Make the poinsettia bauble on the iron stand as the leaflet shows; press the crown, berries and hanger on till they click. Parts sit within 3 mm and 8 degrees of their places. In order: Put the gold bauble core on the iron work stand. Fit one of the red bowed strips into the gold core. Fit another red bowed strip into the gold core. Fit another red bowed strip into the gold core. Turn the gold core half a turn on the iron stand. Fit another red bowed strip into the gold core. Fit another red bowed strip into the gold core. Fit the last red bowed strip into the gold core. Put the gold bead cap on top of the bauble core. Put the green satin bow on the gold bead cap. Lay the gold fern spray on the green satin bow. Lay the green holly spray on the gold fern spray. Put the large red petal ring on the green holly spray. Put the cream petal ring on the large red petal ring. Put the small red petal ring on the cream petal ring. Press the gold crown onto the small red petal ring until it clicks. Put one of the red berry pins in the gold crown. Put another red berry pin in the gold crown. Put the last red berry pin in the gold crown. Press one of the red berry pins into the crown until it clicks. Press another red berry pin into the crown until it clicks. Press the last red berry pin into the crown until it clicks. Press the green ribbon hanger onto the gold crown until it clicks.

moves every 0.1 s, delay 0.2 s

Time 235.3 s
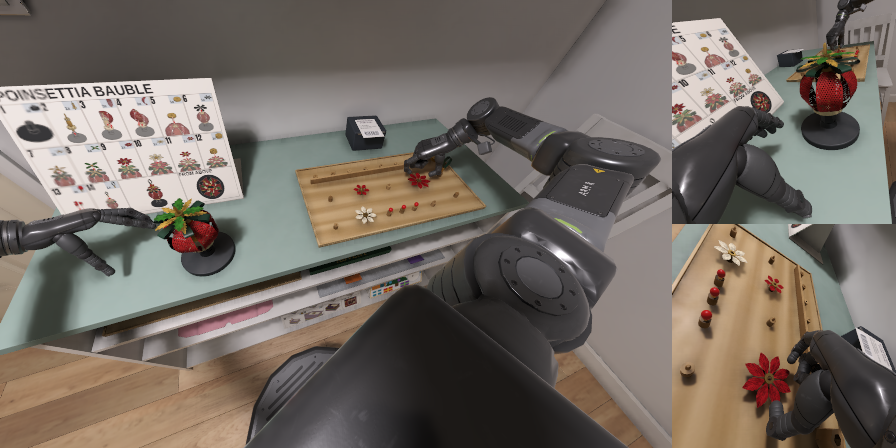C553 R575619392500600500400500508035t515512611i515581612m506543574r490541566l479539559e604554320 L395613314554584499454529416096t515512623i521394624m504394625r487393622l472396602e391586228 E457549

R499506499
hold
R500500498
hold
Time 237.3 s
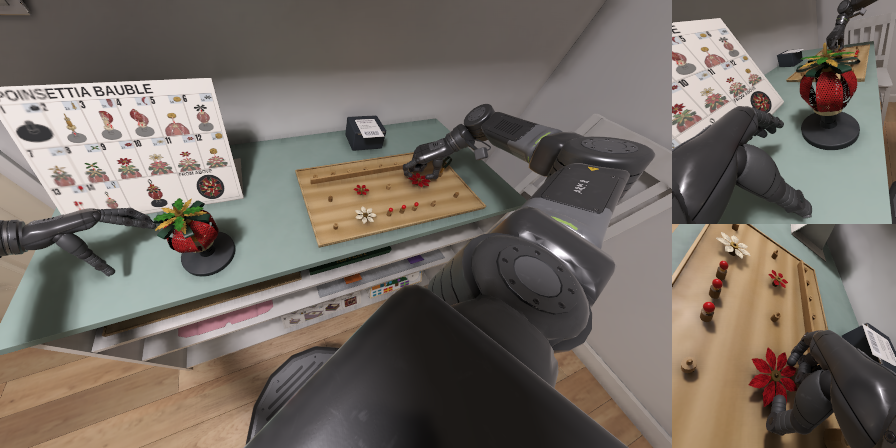C553 R575623392500600500400500508026t516518607i516576607m506543569r490541562l479540556e603554321 L395613314554584499454529416096t515512623i521394624m504394625r487393622l472396602e391586228 E457549

R500493499
R500491499
R500490499
R500491499
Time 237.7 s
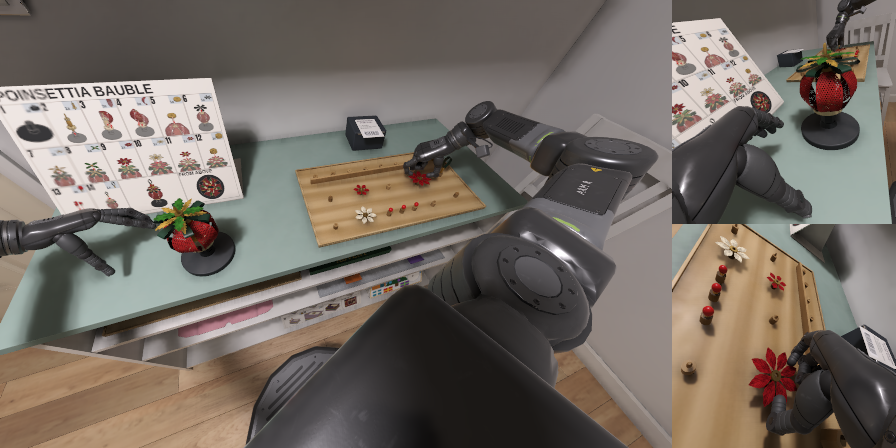C553 R575621392500600500400500508026t516518607i516576607m506543569r490541562l478540556e604554320 L395613314554584499454529416096t515512623i521394624m504394625r487393622l472396602e391586228 E457549

R500491499
R500492498
hold
hold
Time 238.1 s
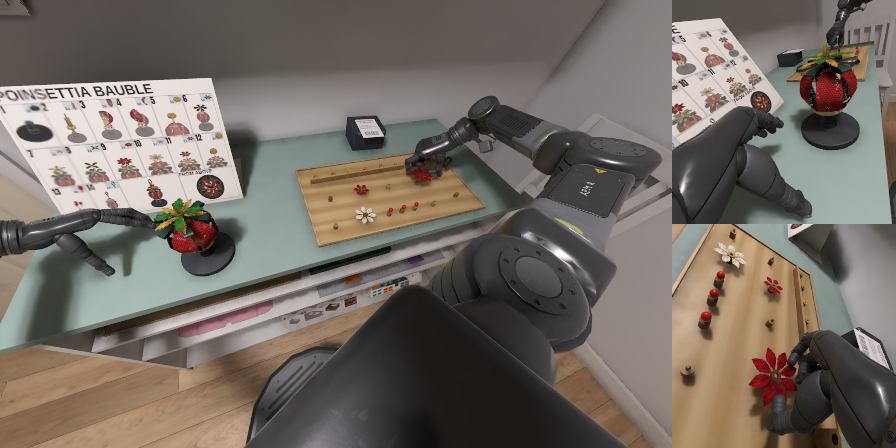C553 R575618392500600500400500508026t516518607i516576607m506543569r490541562l478540556e604553319 L395613314554584499454529416096t515512623i521394624m504394625r487393622l472396602e391586228 E457549

hold
R495496497500498500500
R489494494500497500500
R479490489501495500500
R470487484501493499500
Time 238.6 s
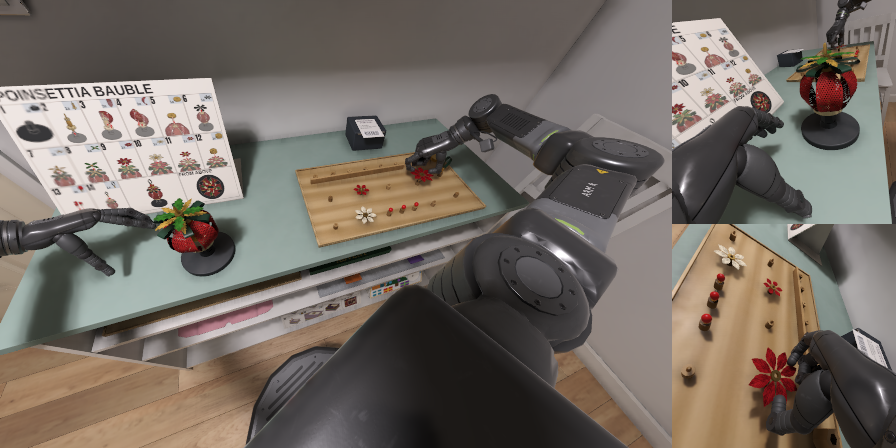C553 R574617392500600500400500507026t516518607i516576607m506543569r490541562l478540556e604553319 L395613314554584499454529416096t515512623i521394624m504394625r487393622l472396602e391586228 E457549

R461484480501492500500
R455483477501491500500
R453482476500491500500
R452482475500491500500
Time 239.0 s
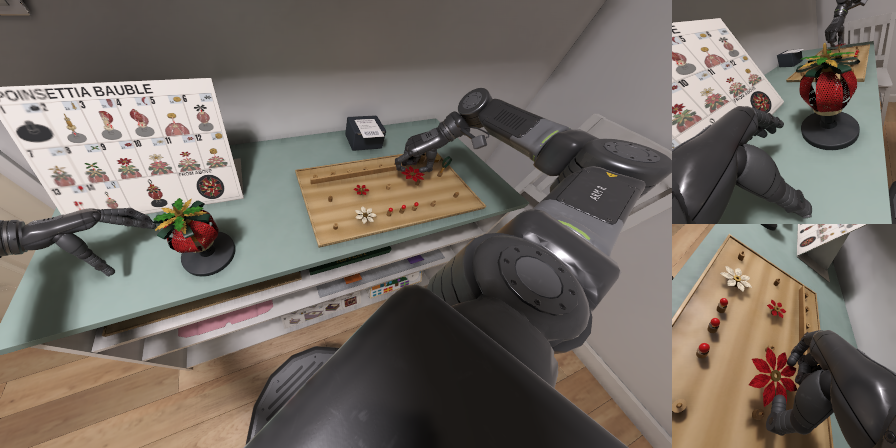C553 R562612387501600501400501498026t516518607i516576607m506543569r490541562l478540556e606553317 L395613314554584499453529416096t515512623i521394624m504394625r487393622l472396602e391586228 E457549

R451482475500492500500
R452483476501492500500
R452484476501492501500
R452484475500492501500
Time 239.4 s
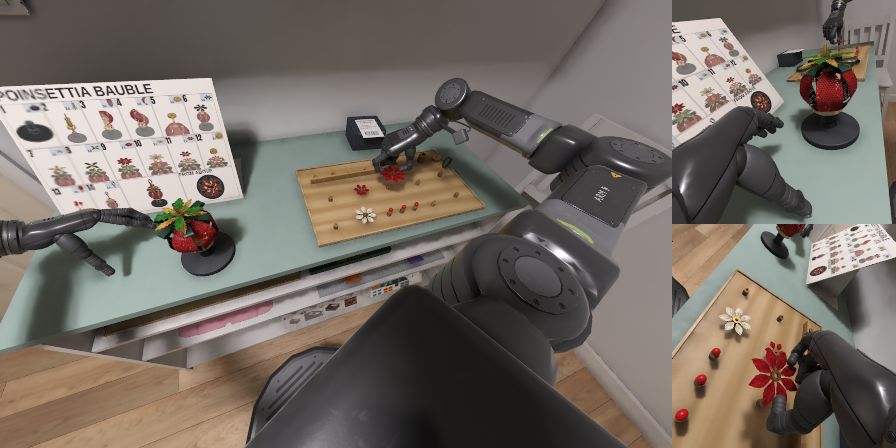C553 R543605377501600502401501486026t516518607i516576607m506543569r490541562l478540556e606552318 L395613314554584499454529416096t515512623i521394624m504394625r487393622l472396602e391586228 E457549

R452484475500493500500
R451484476501493500500
R451484475501493501500
R452484475500492501500
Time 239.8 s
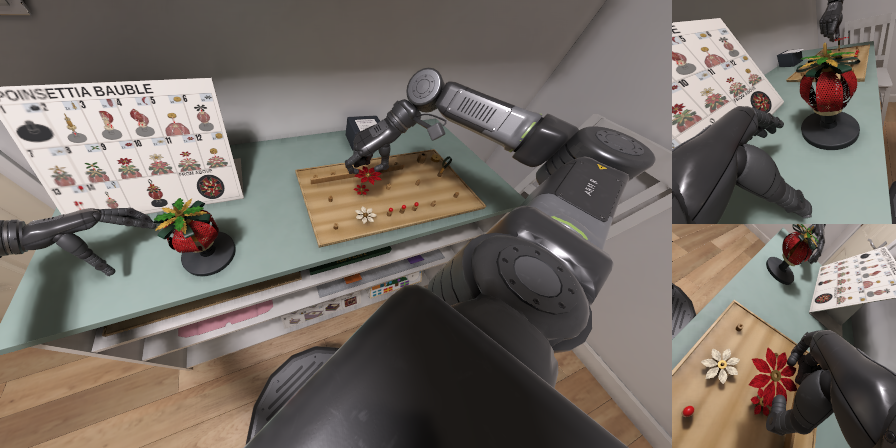C553 R523599368501600503403502475026t516518607i516576607m506543569r490541562l478540556e601552323 L395613314554584499453529416096t515512623i521394624m504394625r487393622l472396602e391586228 E457549

R452485475500492500500
R451485476501492500500e471494525
R451486475501493501500e468491523
R452485475501493501500
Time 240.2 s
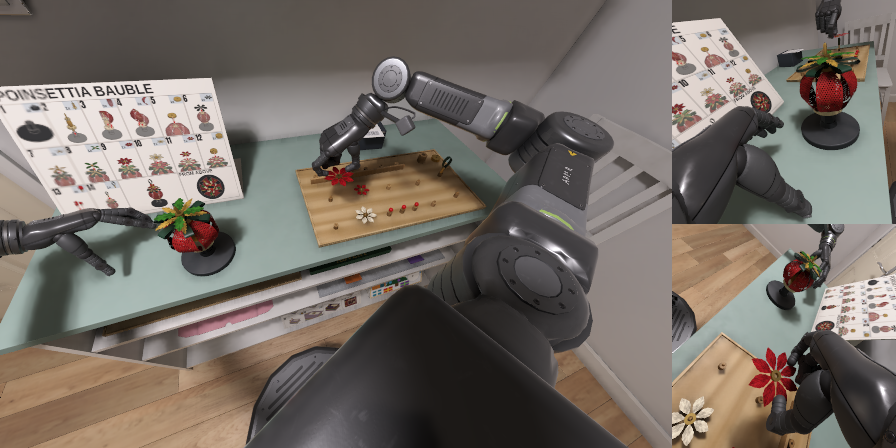C553 R503593358500600504407502464026t516518607i516576607m506543569r490541562l478540556e592552333 L395613314553584499453529416096t515512623i521394624m504394625r487393622l472396602e391586228 E457549

R453487475500493500500
R451487475500492500500
R451487475501492501500
R451487475501492501500e454488515
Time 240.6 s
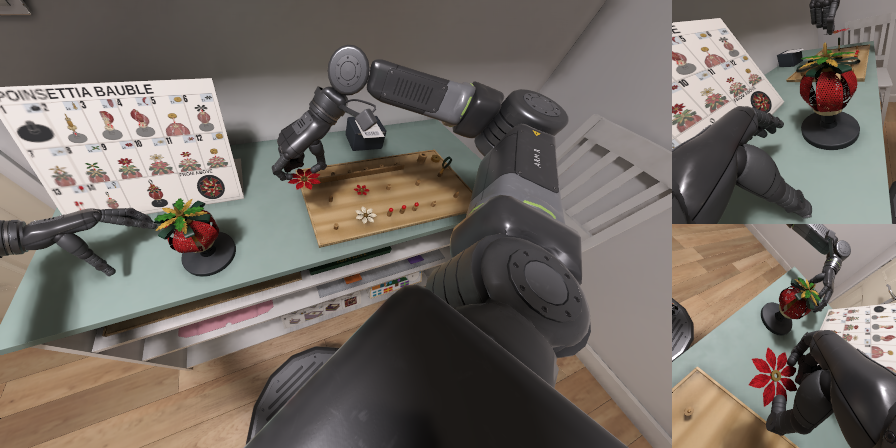C553 R483588348500600505411502455026t516518607i516576607m506543569r490541562l478540556e577548342 L395613314553584499453529416096t515512623i521394624m504394625r487393622l472396602e391586228 E457549

R452488475501493501500
R451489475501493501500
R451492474500492501500
R451491475501491501500e446492503
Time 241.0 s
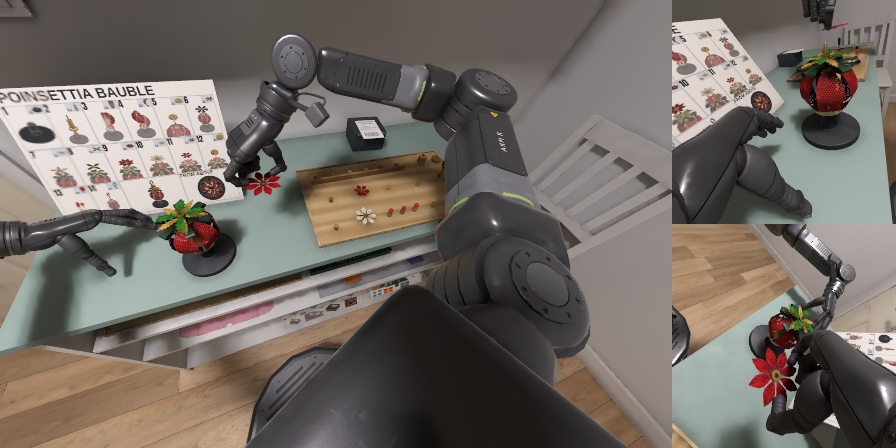C553 R462584339499600506416502445026t516518607i516576607m506543569r490541562l478540556e558545349 L395613314553585499453529416096t515512623i521394624m504394625r487393622l472396602e391586229 E457549

R451493475501491501500e445491499
R452495475501491501500
R459499478501491501500
R468503483501492501500
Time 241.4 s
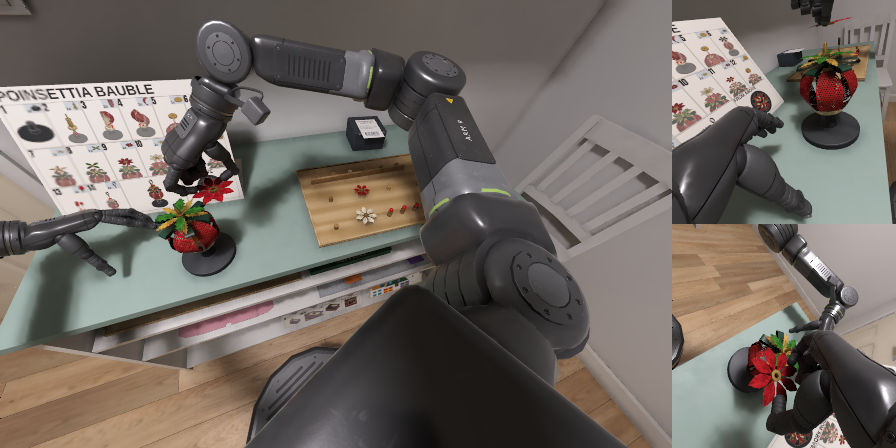C553 R442580329498600506424502435026t516518607i516576607m506543569r490541562l478540556e536541350 L395613314554584499454529416096t515512623i521394624m504394625r487393622l472396602e391587228 E457549

R482507490
R493509496500498501500
R500506499
hold
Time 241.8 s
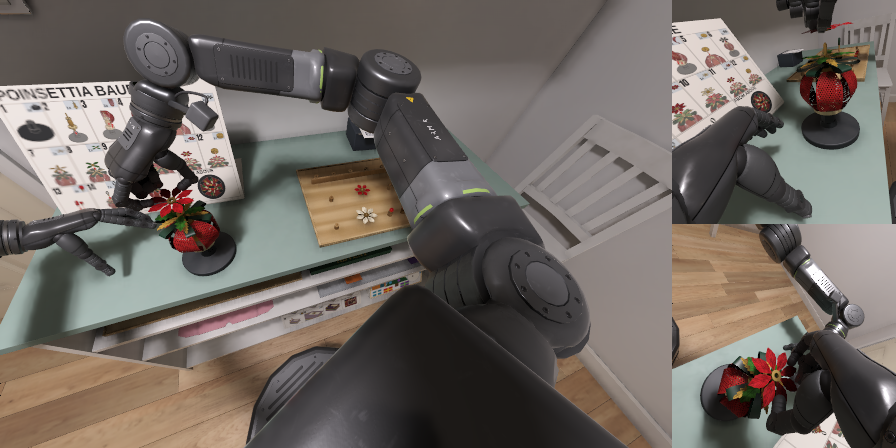C553 R428582322497600506431503428026t516518607i516576607m506543569r490541562l478540556e520542348 L395613314554584499454529416096t515512623i521394624m504394625r487393622l472396602e392587228 E457549

R501499499
hold
hold
hold
R502499500
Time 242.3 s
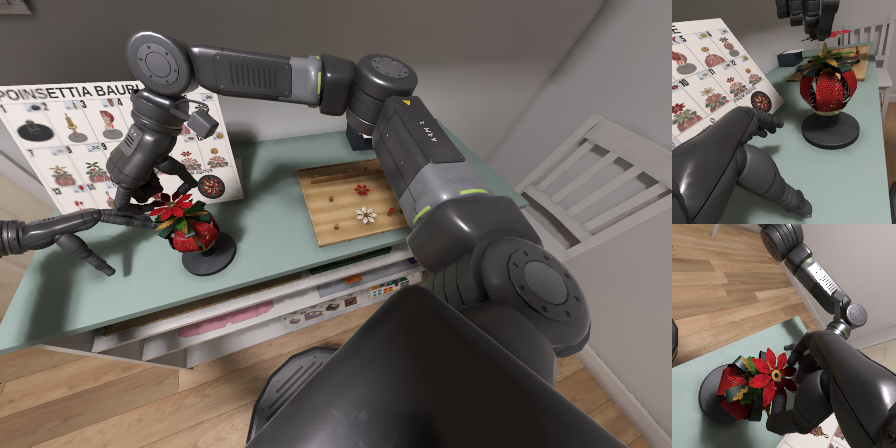C553 R427583322496600506432502427026t516518607i516576607m506543569r490541562l478540556e520543348 L395613314554584499454529416096t515512623i521394624m504394625r487393622l472396602e391587228 E457549

hold
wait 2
R501500500
R501500501500501499500
R501500501
